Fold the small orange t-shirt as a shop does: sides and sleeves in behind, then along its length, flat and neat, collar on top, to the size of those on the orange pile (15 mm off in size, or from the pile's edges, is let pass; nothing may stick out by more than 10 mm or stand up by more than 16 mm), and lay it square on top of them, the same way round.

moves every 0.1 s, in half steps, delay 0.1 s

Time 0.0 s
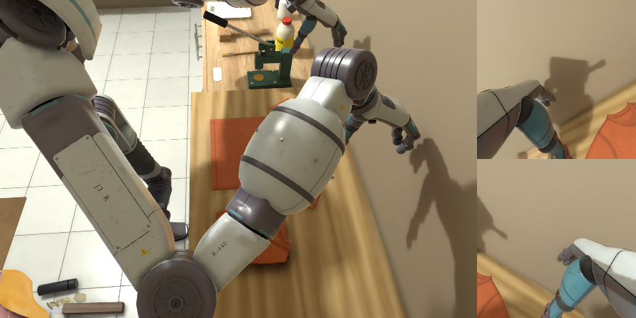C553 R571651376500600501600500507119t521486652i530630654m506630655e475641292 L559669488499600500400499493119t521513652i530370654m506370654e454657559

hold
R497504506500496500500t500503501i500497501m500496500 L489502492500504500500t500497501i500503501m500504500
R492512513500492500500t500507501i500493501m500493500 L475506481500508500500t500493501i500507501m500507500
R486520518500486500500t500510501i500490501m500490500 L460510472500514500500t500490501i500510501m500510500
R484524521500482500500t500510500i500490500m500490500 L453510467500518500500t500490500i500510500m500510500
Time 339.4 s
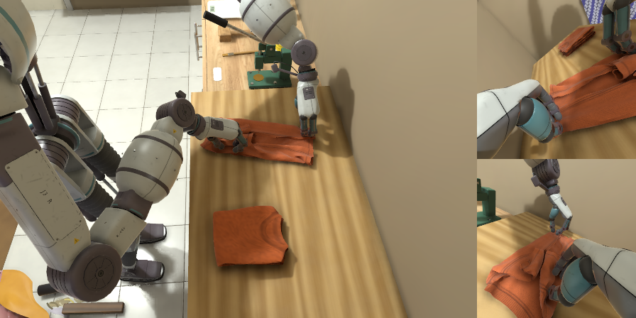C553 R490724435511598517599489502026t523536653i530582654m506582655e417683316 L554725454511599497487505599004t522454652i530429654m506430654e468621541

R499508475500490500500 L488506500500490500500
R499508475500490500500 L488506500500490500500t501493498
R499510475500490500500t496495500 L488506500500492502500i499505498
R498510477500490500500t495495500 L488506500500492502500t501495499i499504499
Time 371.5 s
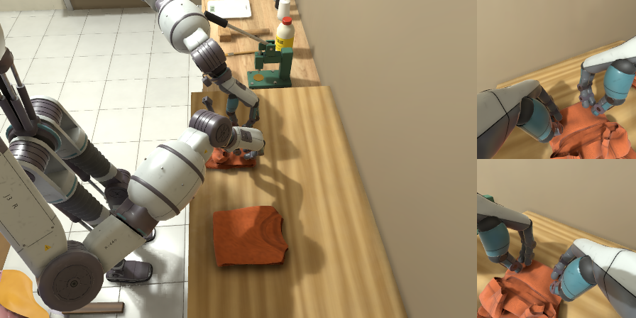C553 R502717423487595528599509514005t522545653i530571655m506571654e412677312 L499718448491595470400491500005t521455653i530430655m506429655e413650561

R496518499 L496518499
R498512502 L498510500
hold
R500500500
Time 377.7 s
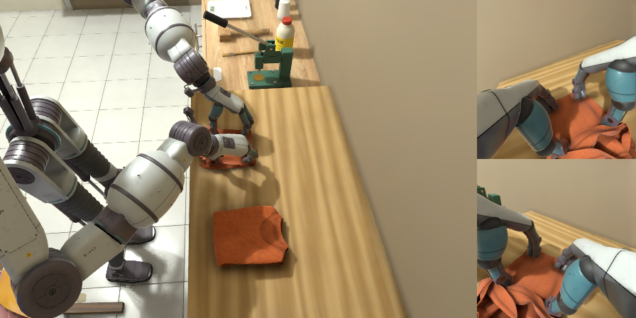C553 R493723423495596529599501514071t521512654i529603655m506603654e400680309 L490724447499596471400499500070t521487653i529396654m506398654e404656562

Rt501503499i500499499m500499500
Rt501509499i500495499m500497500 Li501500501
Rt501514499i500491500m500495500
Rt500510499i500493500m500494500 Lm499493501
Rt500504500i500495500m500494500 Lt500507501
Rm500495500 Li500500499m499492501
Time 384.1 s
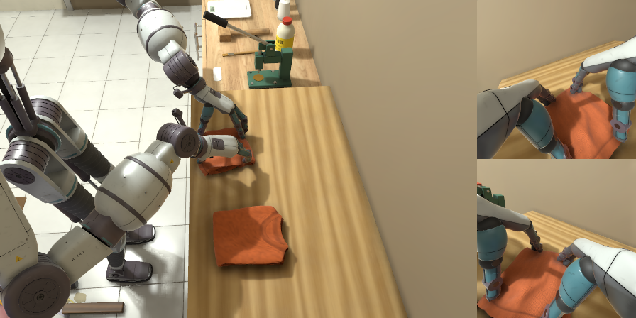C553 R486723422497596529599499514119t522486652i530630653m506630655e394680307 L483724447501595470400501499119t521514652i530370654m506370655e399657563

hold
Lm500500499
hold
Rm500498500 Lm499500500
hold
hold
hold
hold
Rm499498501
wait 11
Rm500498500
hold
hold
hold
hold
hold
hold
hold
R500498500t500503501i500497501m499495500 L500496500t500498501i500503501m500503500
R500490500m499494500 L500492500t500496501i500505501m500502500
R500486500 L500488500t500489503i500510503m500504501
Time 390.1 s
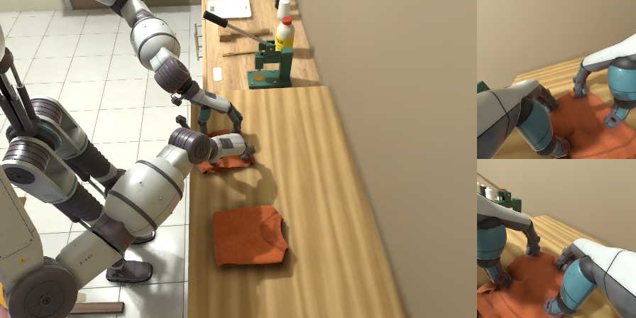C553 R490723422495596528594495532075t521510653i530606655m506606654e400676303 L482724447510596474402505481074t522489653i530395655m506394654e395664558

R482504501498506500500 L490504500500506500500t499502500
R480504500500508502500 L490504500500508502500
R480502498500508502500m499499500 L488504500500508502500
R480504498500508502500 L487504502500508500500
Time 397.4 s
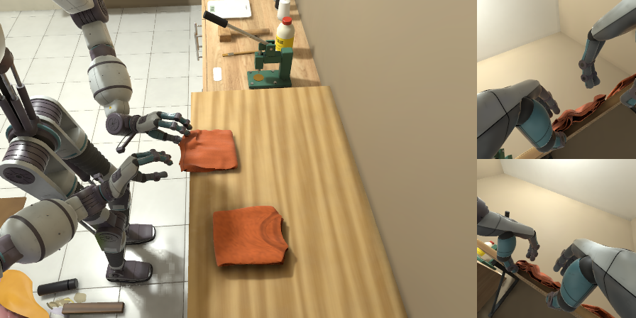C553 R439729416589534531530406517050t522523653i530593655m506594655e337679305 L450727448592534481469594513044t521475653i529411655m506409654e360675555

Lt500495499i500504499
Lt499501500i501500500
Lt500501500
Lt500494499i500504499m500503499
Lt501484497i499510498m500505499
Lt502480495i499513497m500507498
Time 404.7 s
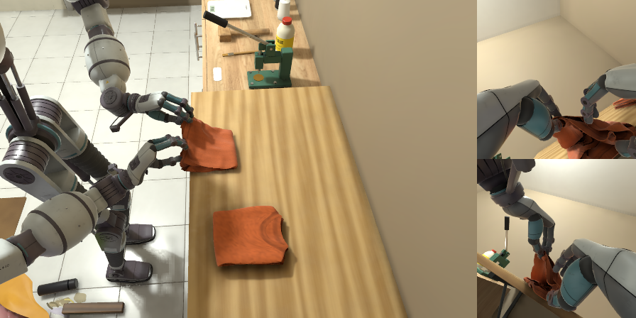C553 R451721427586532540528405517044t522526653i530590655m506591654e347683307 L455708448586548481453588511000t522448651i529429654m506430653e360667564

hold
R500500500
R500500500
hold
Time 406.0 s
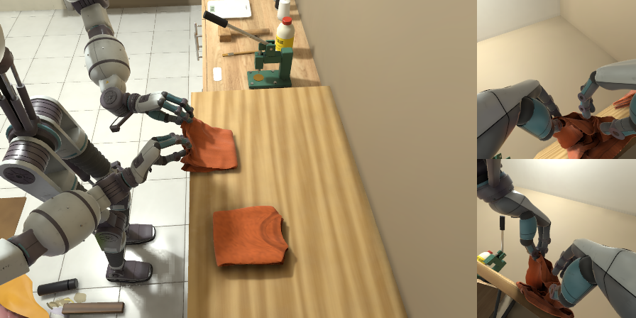C553 R455717426586532541528405516024t522539652i530582654m506585653e348683307 L455708448586548481453588511000t522448651i529429654m506430653e360667564

R508492489
R506492489m500499500
R504492489
R502492488t500499500
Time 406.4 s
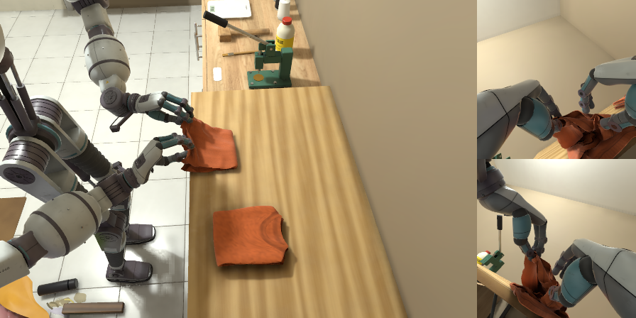C553 R457716424586532541528405516027t521536653i530582654m506584654e349682305 L455708448586548481453588511000t522448651i529429654m506430653e360667564

R502492490t500494500i500504500m500502500
R501494492498502500500t500495500i500503500m500501500
R501500496498504502500
R498504500497504504500t500502500i500498500m500497500
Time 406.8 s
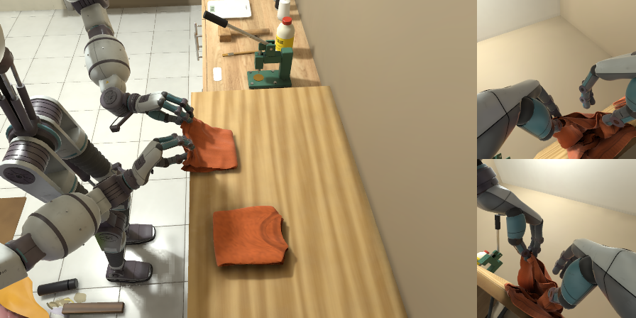C553 R457714421586532540528405517033t521531653i530585654m506585654e349680303 L455708448586548481453588511000t522448651i529429654m506430653e360667564

R498506502499504504500t501507499m500498500
R500506500499506504500t500501500i500501500m500499500
R500506500497506504500t500502500i500499500m500497500
R498506500497504504500t499502501i500497501m500496500
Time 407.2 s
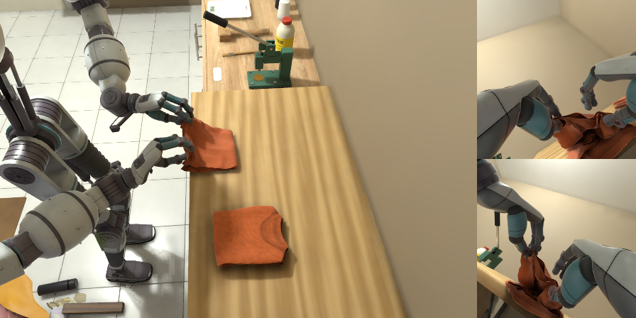C553 R457715421586535537531406517028t522535652i530584654m506583654e346681305 L455708448586548481453588511000t522448651i529429654m506430653e360667564

R498504500497504504500i500497501m500495501
R498504500497504504500t500503500i500496500m500495500
R498504502498506502500t500504500i500494500m500495500
R498506500498504502500t500504500i500494500m500494500e481504515
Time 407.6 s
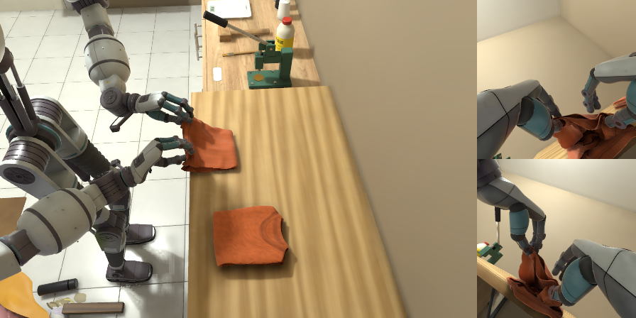C553 R457717421586538533534408518022t521537653i530581655m506578655e343681306 L455708448586548481453588511000t522448651i529429654m506430653e360667564

R498506500500502502500t500504500i500495500e488502508
R498504500t500504500i500495500
Rt500502499i500497499m500498499
Rt501512496i500491497m500494498 L502498500
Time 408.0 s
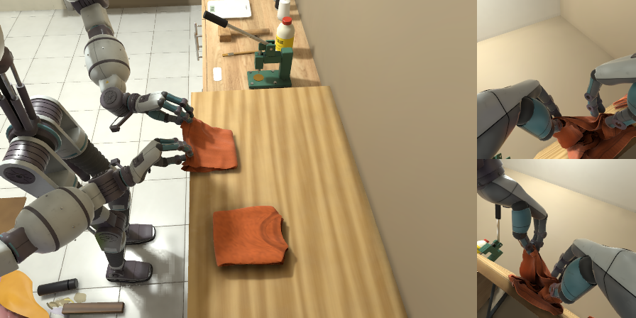C553 R456718421586539531535408517010t522542653i530574655m506572655e341682308 L455708448586548481453588511000t522448651i529429654m506430653e360667564

Rt502521492i499486494m500491496
Rt503526490i499483493m500491496
hold
hold
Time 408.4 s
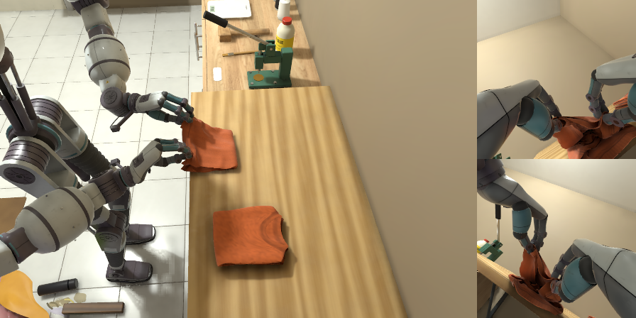C553 R456718421587539531535408517000t522549651i529569653m506565652e341682308 L455708448586548481453588511000t522448651i529429654m506430653e360667564

Ri500483493m501495498
Rt503523490
Rm501495498
Ri499482493
Rm500495498
hold
Rt502524490m500494498
hold
Ri498482493
Ri498481492m501494497
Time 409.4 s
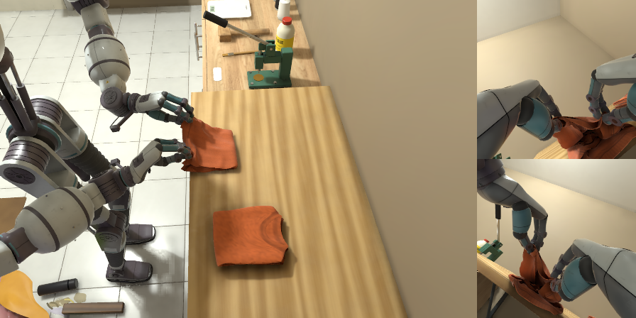C553 R456718421587539531535408517000t523550651i531569654m506563652e341682308 L455708448586548481453588511000t522448651i529429654m506430653e360667564

Rt502525489
hold
hold
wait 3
R504488499499500504500 L506494501500500502500
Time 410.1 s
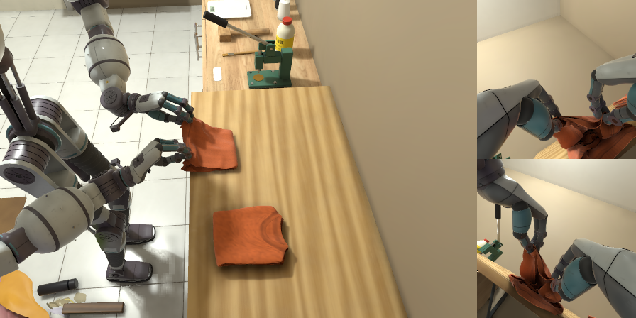C553 R456718421587539531535408517000t522550651i528568654m506563652e341682308 L455708448586548481453588511000t522448651i529429654m506430653e360667564

R511476498499500506500 L512486500501500506500
R513466498499500508500 L518480501500500508500
R514464499500500512500 L522480502498500510500
R518458499499500514500 L524476500498500510500
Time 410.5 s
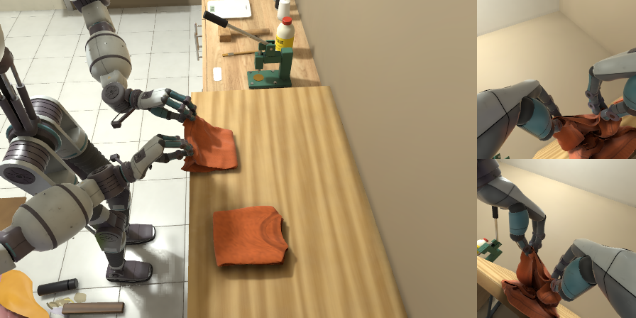C553 R458713420585543531539410518000t522550651i528568654m506563652e339681308 L457706448584551481450586512000t522448651i529429654m506430653e361666565

R525454499499500514500e465504522 L528474501500500510500
R529456497499500514500 L532474502500500512500
R531456498499500516500 L536476505499500514500e527488509
R535456498497500516500 L536476503499500514500e529486509
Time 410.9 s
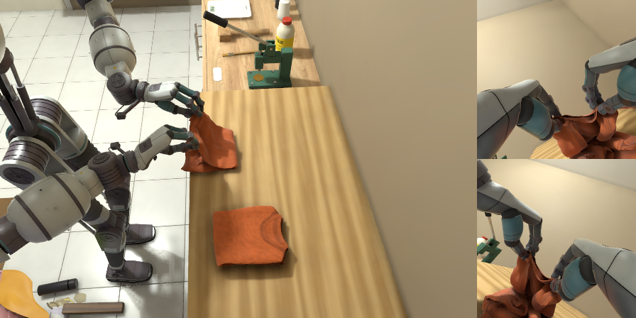C553 R464704420579553531550415519000t522550651i528568654m506563652e332682312 L465700448578559481442581511000t522448651i529429654m506431653e364664566

R535460500499500514500e508514522 L534480502500500512500e527490507
R538462501499500514500e569506470 L538482503500500512500
R545466500499500516500e611498441 L544482502499500514500
R553468500499500518500 L549480501499500516500
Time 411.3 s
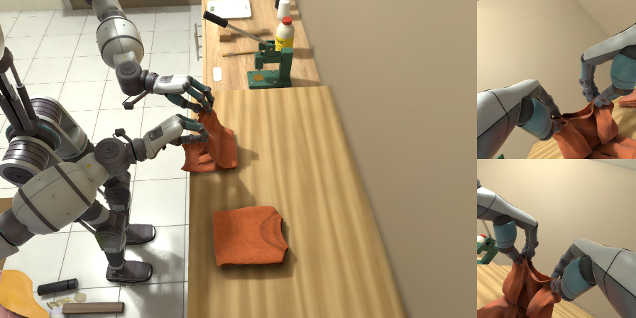C553 R470696420573561531558421519000t522550651i528568654m506563652e335685316 L471697449573565481435575511000t522448652i529429654m506431653e370662568

R555474500498500520500 L548484503499500516500
R555476502498500520500 L546486505497500514500
R554478504497500518500 L546488505497500514500
R554482504497500516500 L546490505499502514500
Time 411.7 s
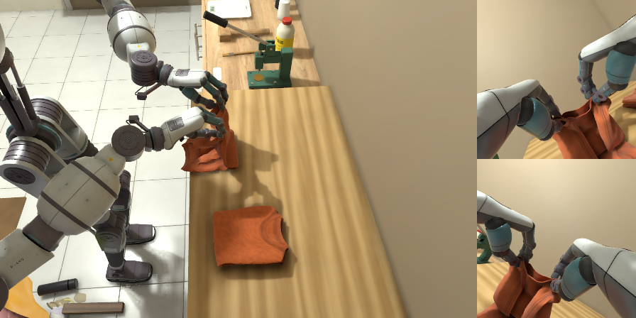C553 R483690420563572530570431520000t522550651i528568654m506563652e360683306 L483694449564574480426567510000t522448652i529429654m506431653e378660568

R557486502499500516500e596488489 L546492505500502512500e544482504
R555490502499500516500e587486492 L542496506500500512500e540484501
R550492503499500514500e574486497 L538498505500500512500e535488498
R542492504500500510500 L534496504498500510500e529488499
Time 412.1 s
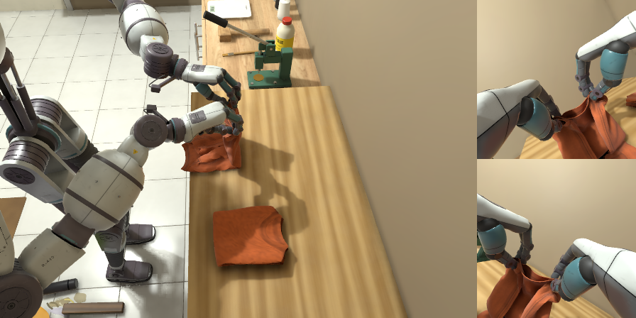C553 R495688421554579529577440521000t522550651i528568654m506563652e380681304 L492693450557580479420559510000t522448652i529429654m506431653e387657568

R536496503499500508500 L528498503499500508500e525490499
R524496500499500506500 L518498501e516494499
hold
R500500500
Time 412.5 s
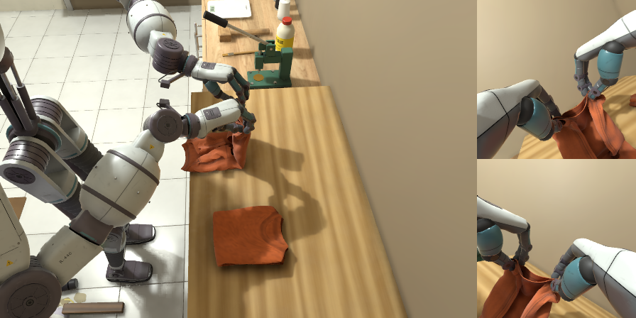C553 R502687422550582528580444521000t522550651i528568654m506563652e391679304 L497692451553582479418556509000t522448652i529429654m506431653e392655568

hold
hold
hold
hold
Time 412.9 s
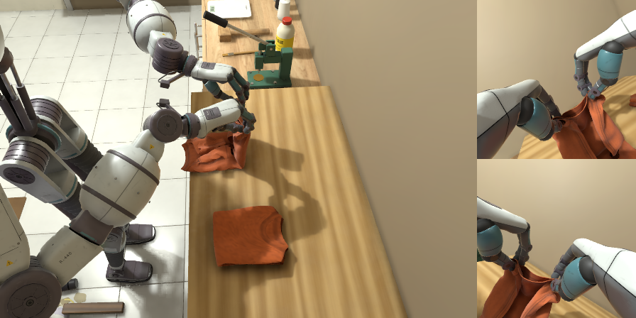C553 R501687422550582528580444521000t522550651i528568654m506563652e391679304 L497692451553582479418556509000t522448652i529429654m506431653e392655568

hold
hold
hold
hold
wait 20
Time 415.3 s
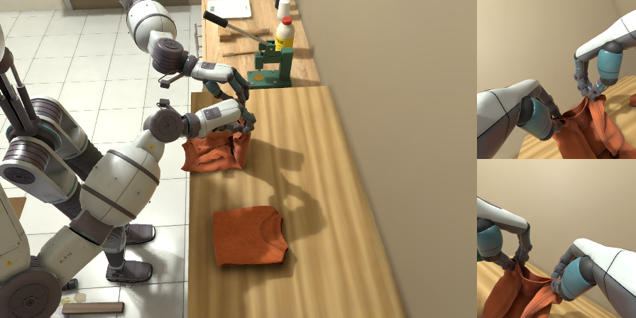C553 R501687422550582528580444521000t522550651i528568654m506562652e391679304 L497692451553582479418556509000t522448652i529429654m506431653e392655568

R514500501499500504500 L510500502499500504500
R526500503499500508500 L522500502499500508500
R538502505500500510500 L534500504500500510500
R544506506500500512500 L540504505500500512500t503475489
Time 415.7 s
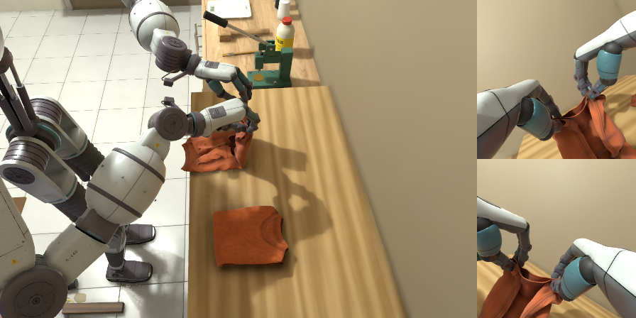C553 R504687422548583528582446521000t522550651i528568654m506562652e395679305 L499692451551583478416554509000t522448652i529429654m506431652e394654567

R546510505500500512500 L542506504498500512500
R548512505499500514500 L542510506499500514500
R548518505499500514500e555484510 L542514506499500516500e542480496
R548520505499500514500e553484510 L542518506499500516500
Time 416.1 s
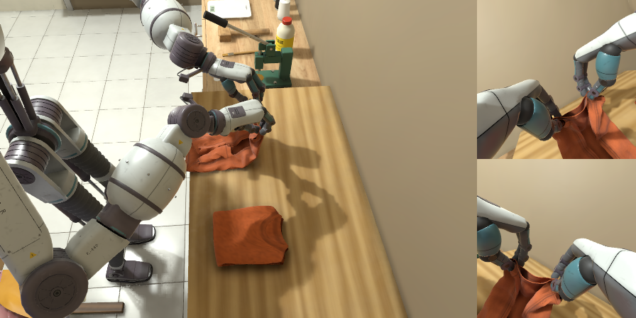C553 R515689423538588528587455521000t522550651i528568654m506562652e405677308 L509694452542588478411544509000t522449652i529429654m506431652e401652566

R544528504499500516500e544488514 L538524505499500516500
R540530505499500516500 L536526505499500514500
R536530505500500512500 L530526504498500512500
R528534503498500512500 L524530504498500512500
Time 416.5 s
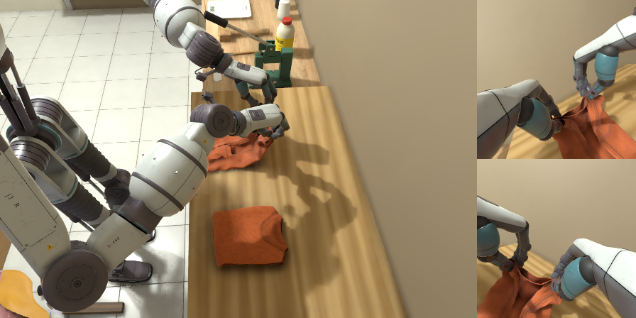C553 R524696425528592527592466521000t522550651i528568654m506562652e415674311 L517700453532592477406534508000t522449652i529429654m506431652e409649564

R522530502498500510500 L520526504500500510500
R518522503500500508500 L516518503500500508500
R510514502 L508512501
L502504500
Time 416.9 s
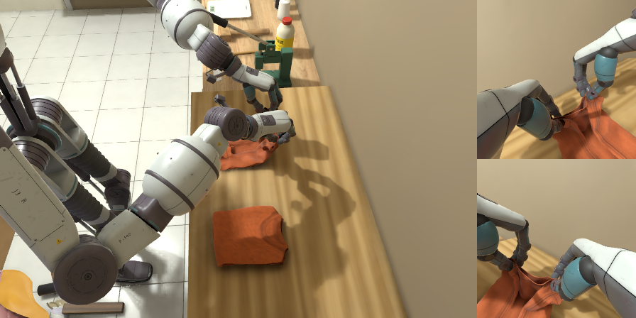C553 R528702425521594527594473522000t522550651i528568654m506562652e420674314 L520706454525594477404527508000t522449652i529429654m506431652e413649562

hold
hold
hold
hold
hold
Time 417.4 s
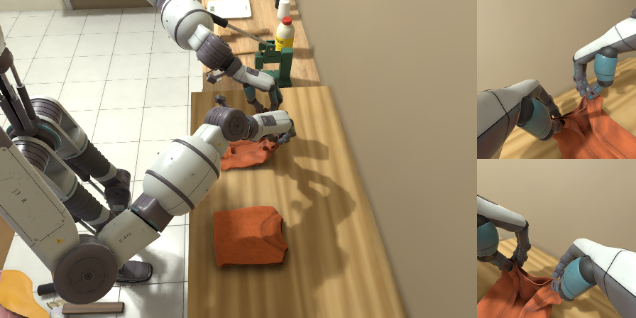C553 R528702425521594527594472521000t522550651i528568654m506562652e420674314 L520706454525594477404527508000t522449652i529429654m506431652e413649562

hold
hold
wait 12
R498498500 L498498500
R492492499498500498500 L492494499498502498500
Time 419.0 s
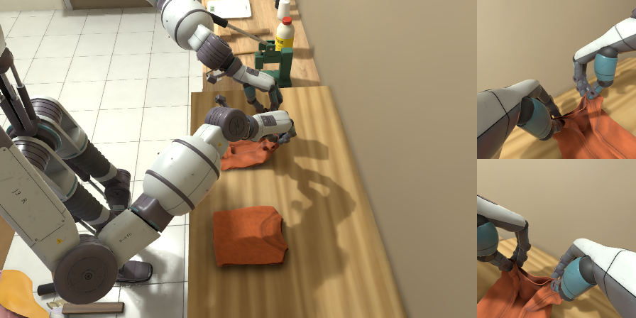C553 R528702425522594527594472521000t522550651i528568654m506562652e420674314 L520706454525594477404527508000t522449652i529429654m506431652e413649562

R484484497499500494500 L486488499499502494500
R476478498500498492500 L480482498500500492500
R474478497501498492500 L476480498500500492500
R470478496501500492500 L474480495501500492500e486498510
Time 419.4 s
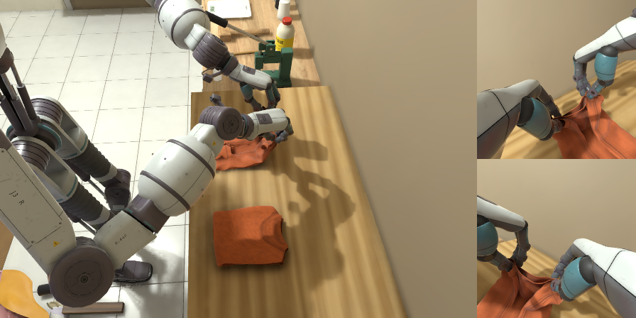C553 R526700425524593527593470522000t522550651i528568654m506562652e417674312 L518704454527593476405530509000t522449652i529429654m506431652e411649563

R468478496500500492500 L472482497501500492500
R466478496500500490500 L470480496500500490500
R464478495502500490500e471502482 L466482496500500490500
R458478494502500488500e467504482 L464484495502500488500i500520492
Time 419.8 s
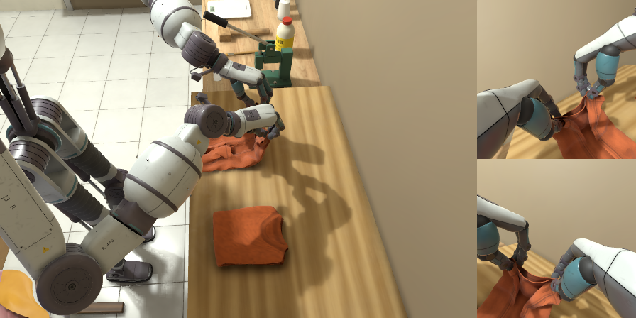C553 R519694424531591527590463522000t522550651i528568654m506562652e412675309 L512698453534591477408537509000t522449652i529429654m506431652e406650566

R456478494501500486500e461508482 L464482495503500486500
R452484495501500486500e452510485 L458486494501500486500
R450482495501500484500 L456484494501500484500
R448486494501500484500 L454488494501500484500
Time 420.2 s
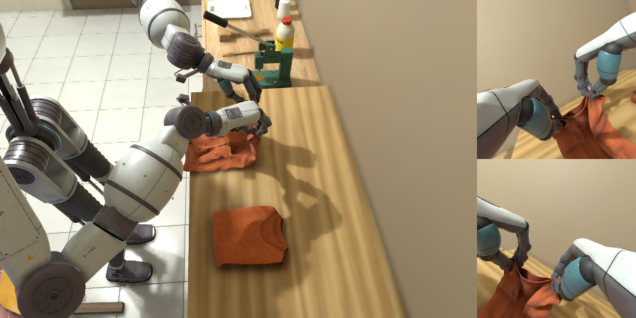C553 R510689422540587528586454522000t522550651i528568654m506562652e403677305 L504695452543587477412546509000t522449652i529429654m506431652e399652567

R446494494501500484500 L450496493501500484500e458518504
R446500494501500482500 L452500493501500482500e455518502
R444508494502500480500 L452508495502500480500e451522499
R444514494502500480500 L452512495502498480500e448524496
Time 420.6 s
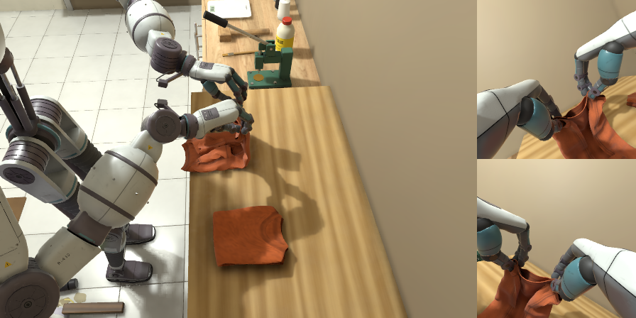C553 R500687421549582529580444521000t522550651i528568654m506562652e389679303 L495693451552582478417555510000t522449652i529429654m506431652e390655568

R442524493501500482500 L449520492502498480500e447528492
R445524492502500480500 L451520491502500480500e449524490
R447532492502500480500 L450528493502500480500e449524490
R448530494502500480500 L454528494502500480500
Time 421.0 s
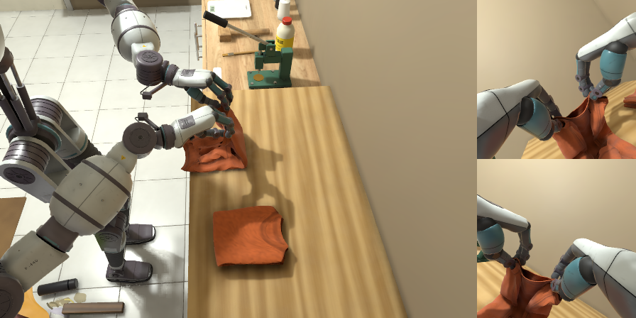C553 R487690419562573530570432521000t522550651i528568654m506562652e368682304 L484695449565573479427568510000t521448652i529429654m506431652e379660567

R450532495501502482500e380514543 L456530494501500482500
R452532493501502482500 L458528494501500482500
R456534494502500480500 L460530495501500482500
R462534495501500484500e378510587 L466530496501500484500
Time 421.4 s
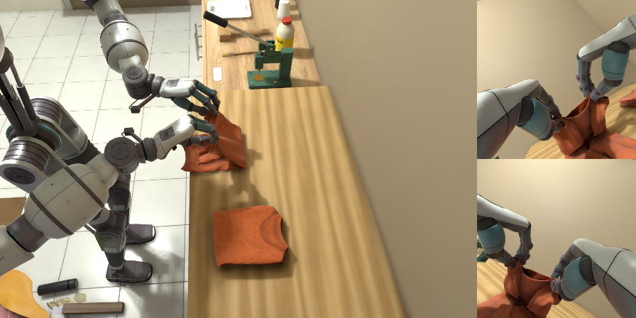C553 R476696418572563530560422520000t522550651i528569654m506562652e342685312 L475700448575563480438578511000t521448652i529429654m506431652e369664565

R468534496500502488500e431498544 L472526497501500486500
R472534495500502488500e481488492 L476526496500500488500
R472534495503500486500e518480446 L476530496501498486500
R469538494503498486500 L472534495501498486500
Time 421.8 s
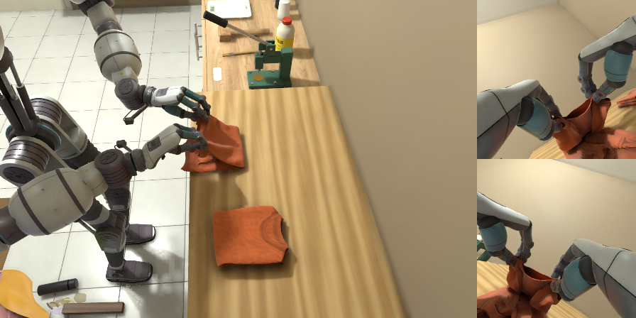C553 R469702417578555530551416519000t522550651i528569654m506562652e325685322 L468705447582554480447584511000t521448652i529429654m506431652e364667563

R471536494501498486500 L472532495501500486500
R470536496500500488500 L474532495502500488500
R474536499501500486500 L480532498503500486500
R478534500501500484500 L482530499501500486500
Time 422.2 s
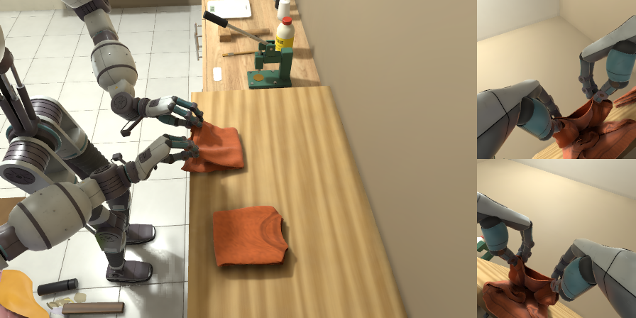C553 R462710416583546531542411519000t522550651i528569654m506562652e333681309 L462712446587546481456589512000t521448652i529429654m506431652e361671560

R482534497503500486500 L484530497501500486500
R486532497502500488500 L486530497500500488500
R486530497500500490500 L488526498500500490500
R490524500500500492500 L490522498501500492500
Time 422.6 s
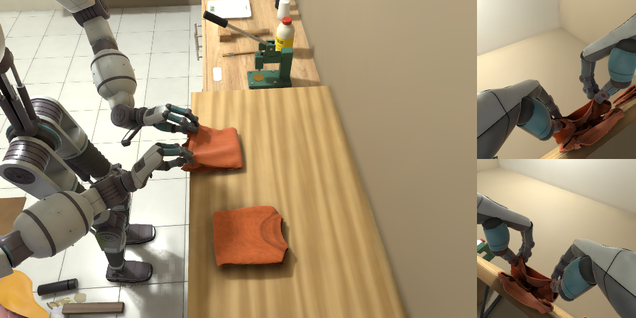C553 R458717415588536531532407517000t522550651i528569654m506562652e339681307 L459718446591536481466593512000t521448652i529430654m506431652e361674556

R494514501
L500504502
R500500500 L500500500
hold
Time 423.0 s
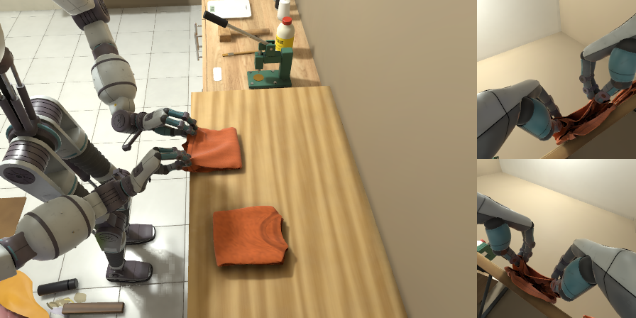C553 R457720416589533531529406517000t522550651i528569654m506562652e340681307 L458721446593533481469594513000t521448652i529430654m506431652e361676554

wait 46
Rt503523491i501482493m500496498 Lt504477490i500518493m500505498
R502498500t501513496i501489496m500501500 L502498500t502488496i500511496m500502500
R502496500t500497501i501501500m500510502e496500501 L502496500t501504500i500499499m500496501
R502494498t499495501i500502500m500509502e496500501 L502494500t500507501i500498500m500497502
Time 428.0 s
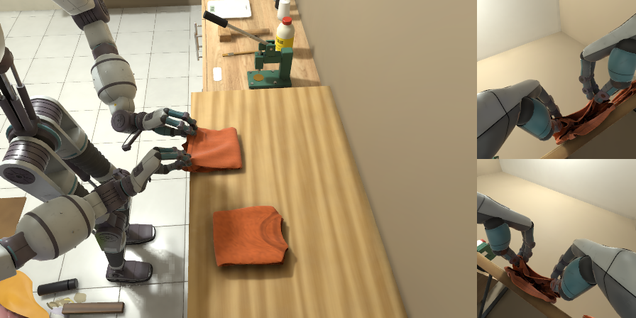C553 R457720415589533531529406518000t522550652i530569654m506562652e340681307 L458721446592533481469594513000t521449652i530430654m506431653e360676554

R502494500t499491501i500505500m499511502e496500501 L502494500t500511502i500494501m500493502
R502492500t499494501i500503500m499503501 L502492500i500496501m500497501
R494492499t500495500i500505500m500504500 L494490501t500507500i500495500m500495500
R486492497502500502500t500498500i500502500m500501500 L484488499500498502500t500501500i501500500m500500499
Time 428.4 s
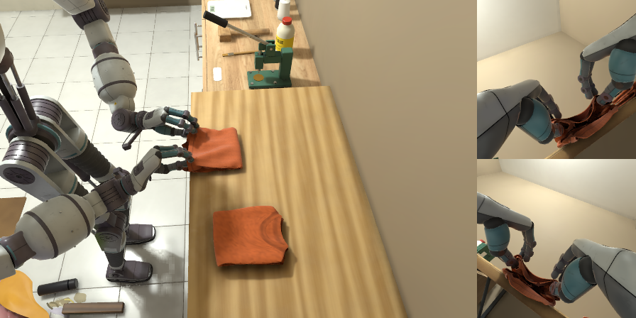C553 R457718416589533531529406518010t521543653i530573654m506574654e339681308 L458719446592533481469594513013t521459654i530425655m506425655e361675555

R482492499t500496500i500505500m500505500 L480488498t500502500i500497500m500497500
R482490501t500498500i500502500m500502500 L480490498500500502500i500499500m500498500
R482494501500500502500t500495500i500505500m500505500 L480492498t500505500i500495500m500495500
R482496499t500498500i500502500m500502500 L482492499t500501500i500499500m500499500
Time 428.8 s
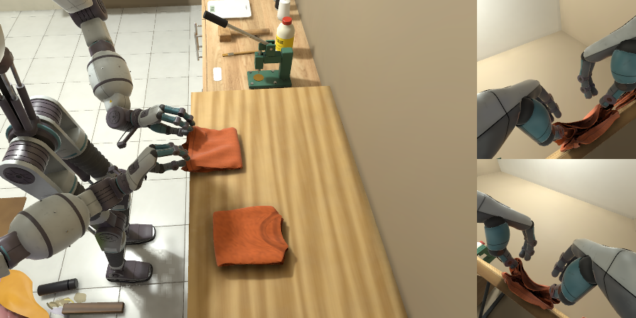C553 R454717415589534532530406517018t521539653i530577654m506577654e337680306 L454717446592534482468594513019t521462653i530422655m506422654e358674556

R482498499t500495500i500504500m500505500 L480494498500500502500t500503500i500497500m500497500e497494507
R482500499500500502500t501498500i500502500m500502500 L480496498t500501500i500499500m500499500
R480506498t501495500i500505500m500505500 L480500498t500505500i500495500m500496500
R482508499t500498500i500502500m500502500 L478504498500500502500t501501500i500499500m500499500
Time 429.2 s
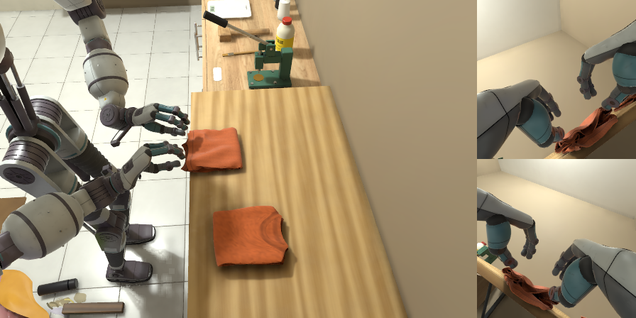C553 R450716415588536531532407517026t521535653i530581654m506582654e334678305 L450715445592536481466593512025t521465653i530419655m506419654e357673557

R486512501500500502500t500495500i500504500m500504500 L478508498t501504500i500497500m500497500
R489512502t500498500i500502500m500502500 L482512499t500501500i500499500m500499500
R492514500t500495500i500505500m500505500 L488514500502500502500t500504500i500496500m500496500
R494518501500500502500t500498500i500502500m500502500e495502505 L492516500t500501500i500499500m500499500
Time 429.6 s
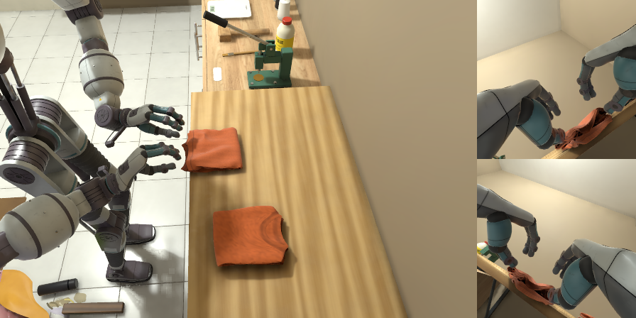C553 R447719415588537531533407517034t521531653i530585654m506586654e333677305 L445717445591536481466593512032t521468653i530416655m506416654e355673557

R498518500t500495500i500504500m500504500e497504507 L494518501500500502500t500504500i500496500m500496500
R500520500500500502500t500498500i500502500m500501500e499504506 L494520499t500501500i500499500m500499500
R502520500t500495500i500505500m500505500 L498520500500500502500t500504500i500496500m500496500
R504520501500500502500t500498500i500502500m500502500 L502520500t500501500i500499500m500499500
